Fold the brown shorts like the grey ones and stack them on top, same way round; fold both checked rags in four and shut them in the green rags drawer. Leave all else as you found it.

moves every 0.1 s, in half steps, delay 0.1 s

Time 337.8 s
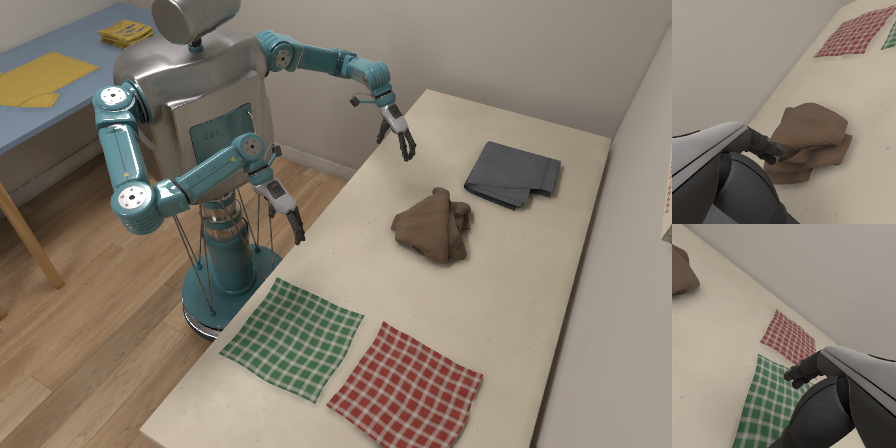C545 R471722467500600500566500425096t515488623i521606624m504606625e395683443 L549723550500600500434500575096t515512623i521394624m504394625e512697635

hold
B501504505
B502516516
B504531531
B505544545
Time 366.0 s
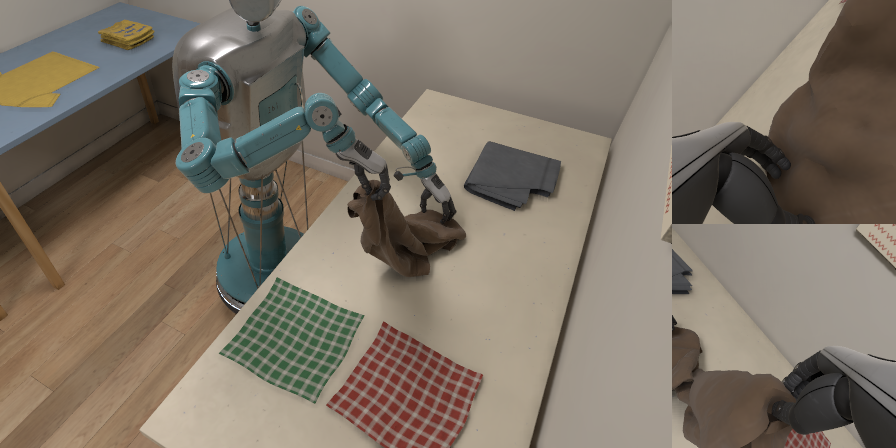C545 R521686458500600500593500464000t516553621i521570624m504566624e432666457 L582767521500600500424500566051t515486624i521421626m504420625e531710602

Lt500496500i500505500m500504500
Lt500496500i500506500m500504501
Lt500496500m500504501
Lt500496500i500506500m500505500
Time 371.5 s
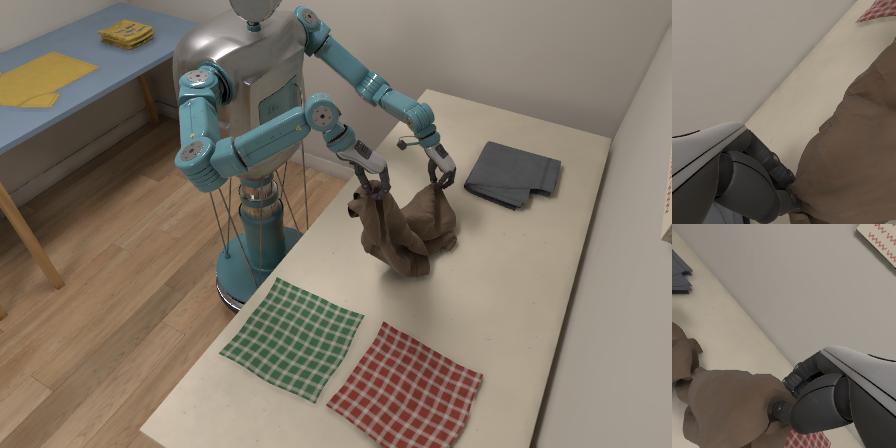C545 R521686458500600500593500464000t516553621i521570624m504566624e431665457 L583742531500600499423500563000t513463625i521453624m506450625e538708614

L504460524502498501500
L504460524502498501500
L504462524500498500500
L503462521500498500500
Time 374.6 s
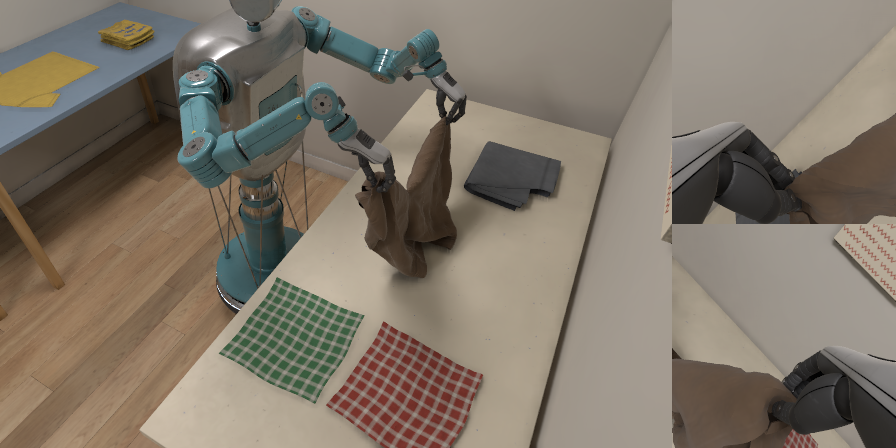C545 R523677455506600497591494458000t516553621i521570625m504566624e433662457 L587696549505600497417506556000t513463625i521453624m506450625e549692621

R507476494495506496500 L502446505498498495500
R507476494496506494500 L502446505498498495500
R505476494498506495500 L502444505495496496500
R506476492498506495500 L503444503497496497500
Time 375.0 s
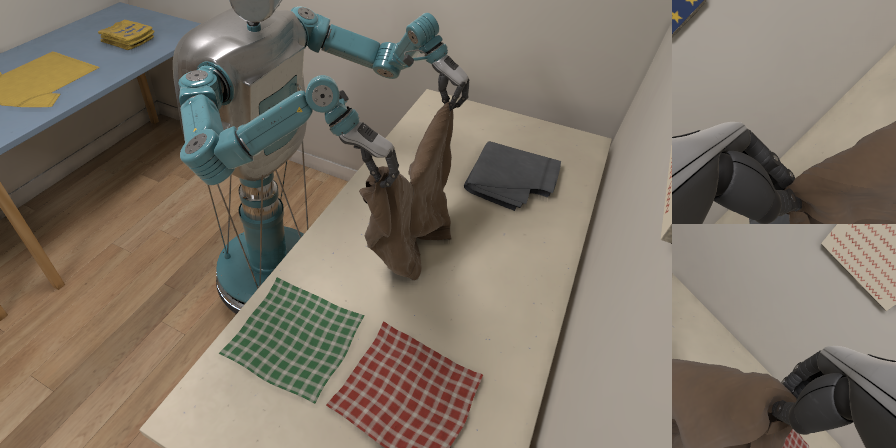C545 R525672453510599495588489455000t516553621i521570625m504566624e435660458 L587683550509599495417511554000t513463625i521453624m506450625e551685619

R506476492498504495500 L503444503498498495500
R506476492498504495500 L502446505498498495500
R507476494498506495500 L502446505495498496500
R507476494497506497500 L502446505497498497500
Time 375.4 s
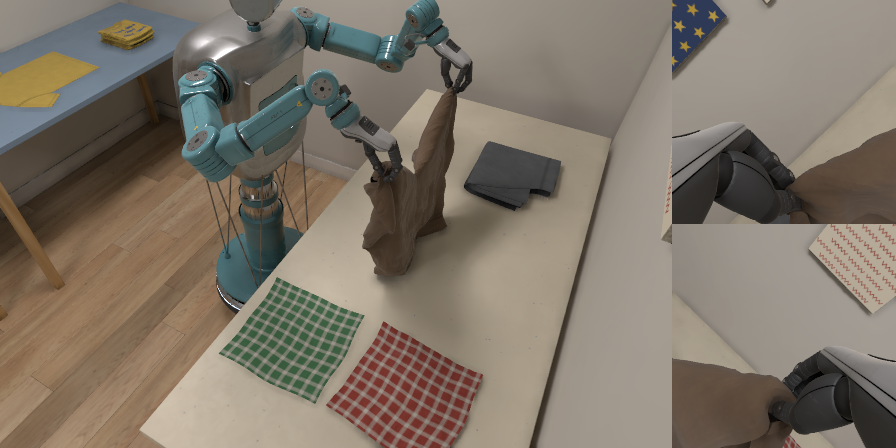C545 R527667452513599493586485452000t516553621i521570625m504566624e437658458 L588671551512599493416515552000t513463625i521454624m506450625e552678617

R505480494497504497500 L500456504497498497500
R503484495 L501468503
R501492498499502497500 L501484503
hold
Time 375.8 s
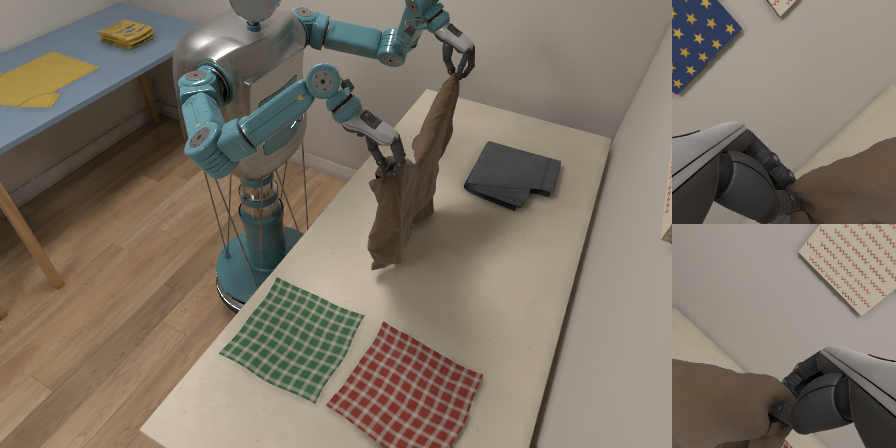C545 R528663450515599491585483450000t516553621i521570625m504566624e438657459 L588663551514599491416517551000t513463625i521454624m506450625e552674616

hold
hold
hold
L500498500
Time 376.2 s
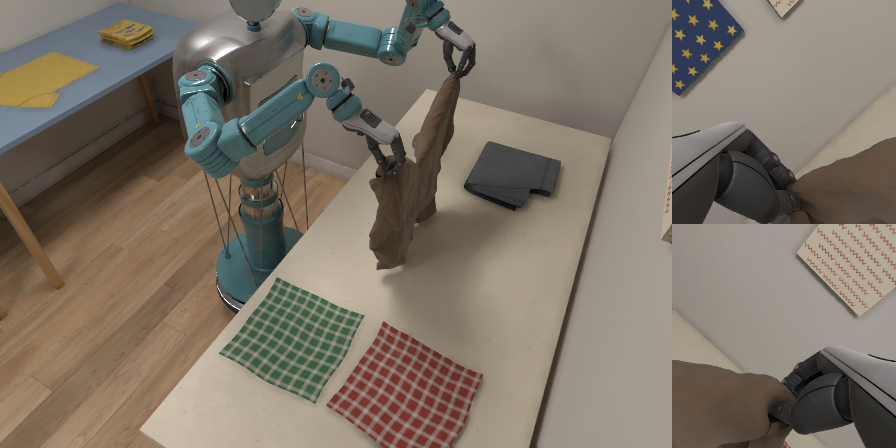C545 R528663451515598491584482449000t516553621i521570625m504566624e438657459 L588663552514599491416517551000t513463625i521454624m506450625e552674616

hold
hold
hold
hold
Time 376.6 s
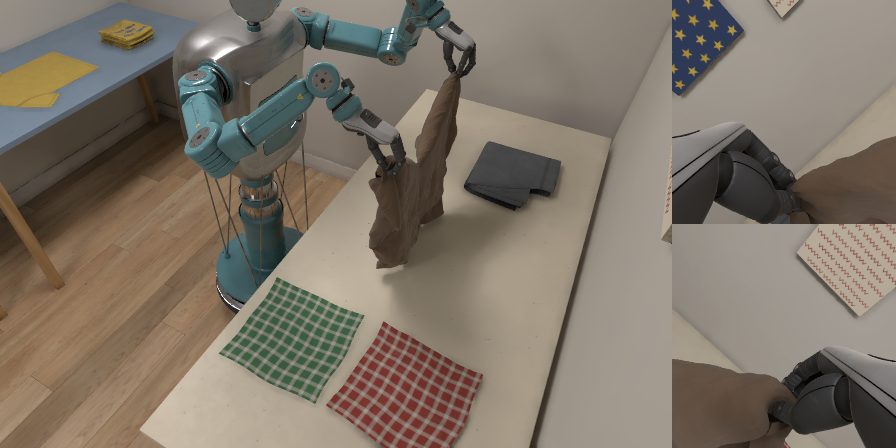C545 R528663451515598491584482449000t516553621i521570625m504566624e438657459 L588663551514599491416517551000t513463625i521454624m506450625e552674616

hold
hold
hold
hold
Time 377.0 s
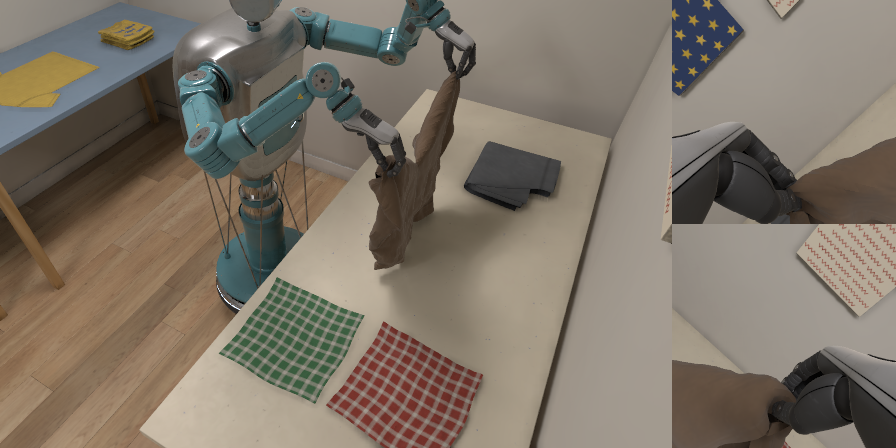C545 R528663451515598491584482449000t516553621i521570625m504566624e438657459 L588663551514599491416517551000t513463625i521454624m506450625e552674616

hold
hold
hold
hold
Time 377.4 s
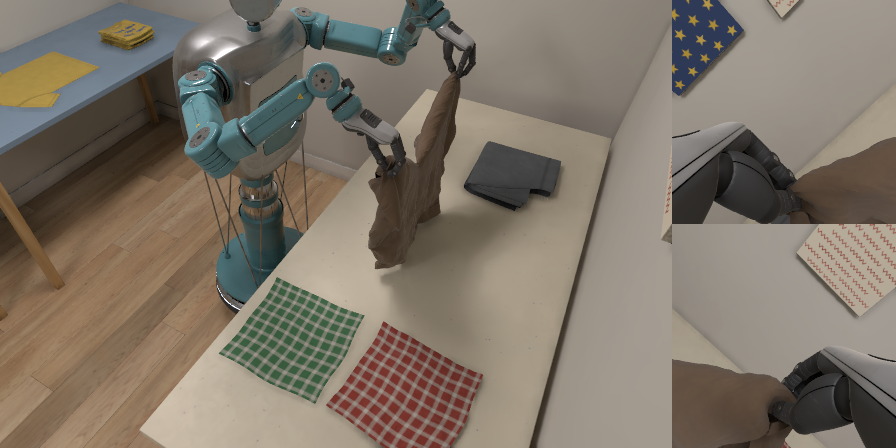C545 R528663451515598491584482449000t516553621i521570625m504566624e438657459 L588663551514599491416517551000t513463625i521454624m506450625e552674616

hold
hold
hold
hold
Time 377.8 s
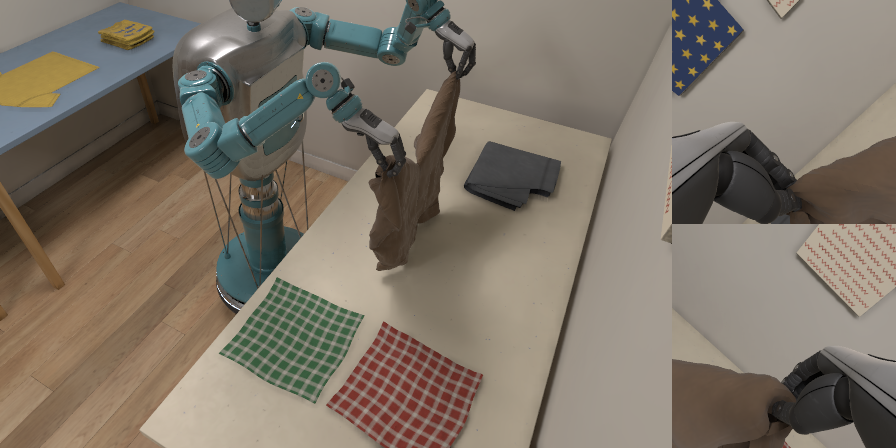C545 R528663451515598491584482449000t516553621i521570625m504566624e438657459 L588663551514599491416517551000t513463625i521454624m506450625e552674616

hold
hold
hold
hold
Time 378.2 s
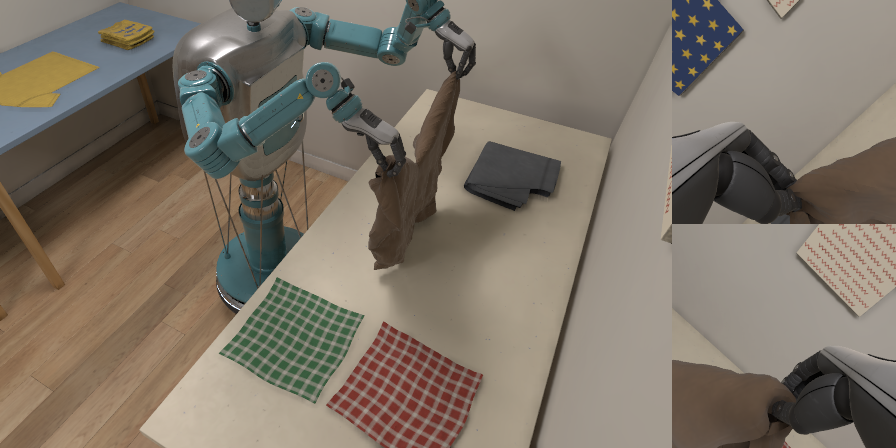C545 R528663451515598491584482449000t516553621i521570625m504566624e438657459 L588663551514599491416517551000t513463625i521454624m506450625e552674616

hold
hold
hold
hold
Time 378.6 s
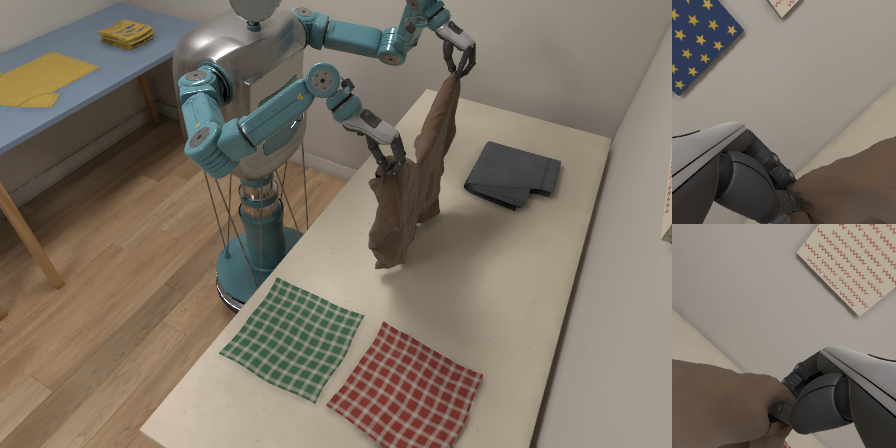C545 R528663451515598491584482449000t516553621i521570625m504566624e438657459 L588663551514599491416517551000t513463625i521454624m506450625e552674616

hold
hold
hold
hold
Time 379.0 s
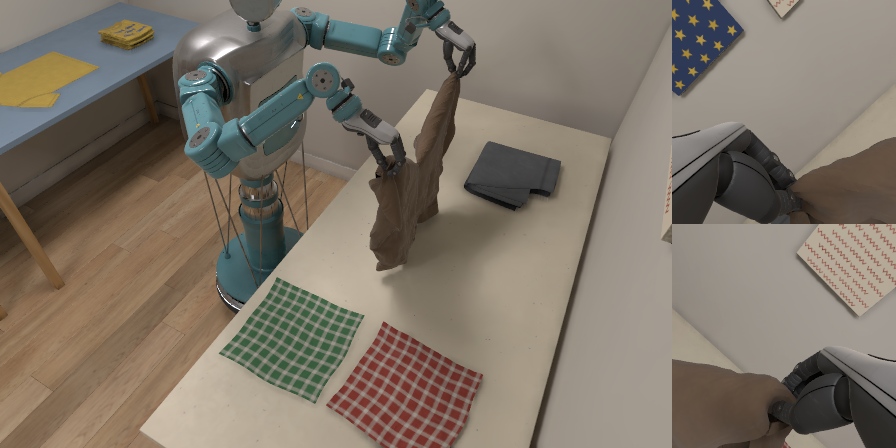C545 R528663451515598491584482449000t516553621i521570625m504566624e438657459 L588663551514599491416517551000t513463625i521454624m506450625e552674616

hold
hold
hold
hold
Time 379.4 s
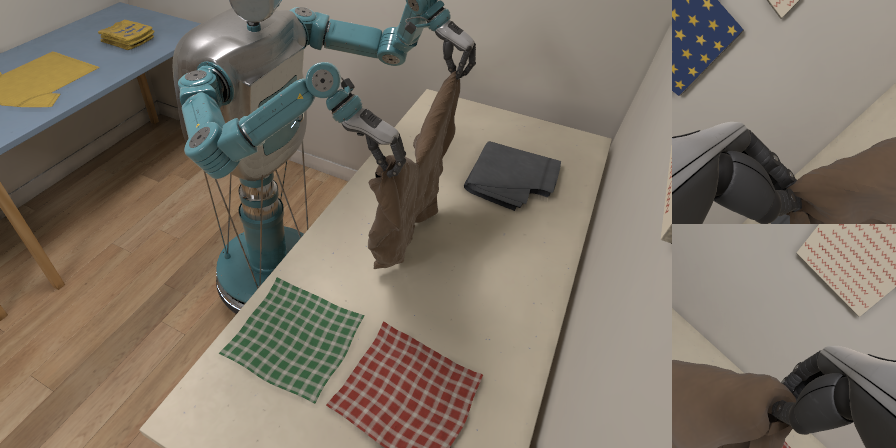C545 R528663451515598491584482449000t516553621i521570625m504566624e438657459 L588663551514599491416517551000t513463625i521454624m506450625e552674616

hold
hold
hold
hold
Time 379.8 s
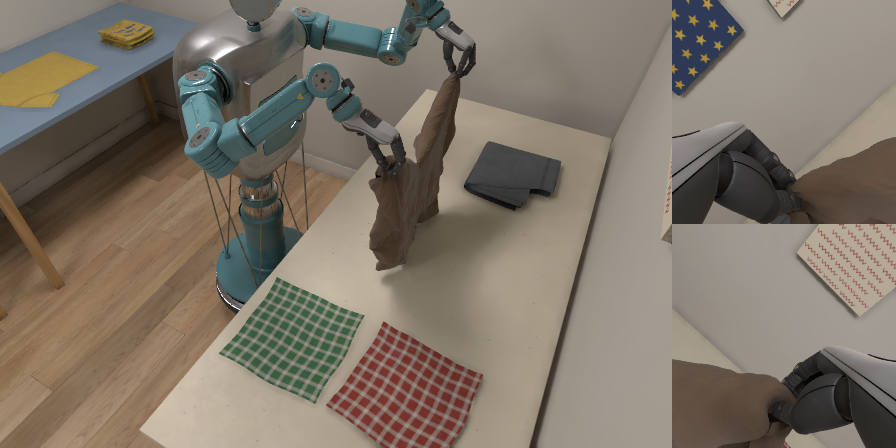C545 R528663451515598491584482449000t516553621i521570625m504566624e438657459 L588663551514599491416517551000t513463625i521454624m506450625e552674616

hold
B503501500
B514504501
R503500499 B527509503
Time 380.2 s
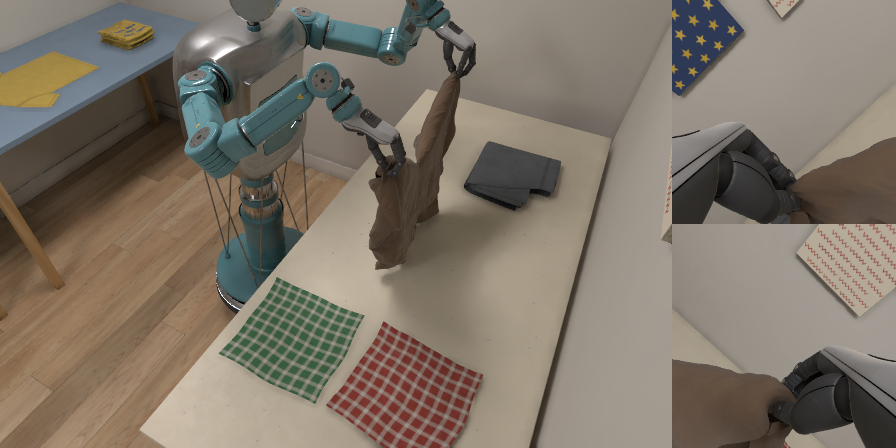C545 R529663450515598491584482449000t516553621i521570625m504566624e440657458 L589663551515599491416517551000t513463625i521454624m506450625e555674615

L507506499500498500500 B533511504
B529510504
B516505502
hold
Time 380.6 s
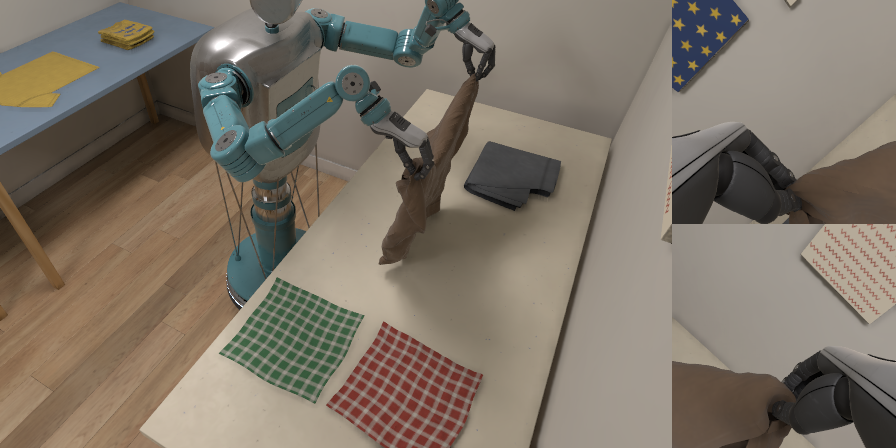C545 R544664448515599491585483450000t516553621i521570625m504566624e452657456 L603664550515599491415517550000t513463625i521454624m506450625e565674614

hold
hold
L504502500
hold
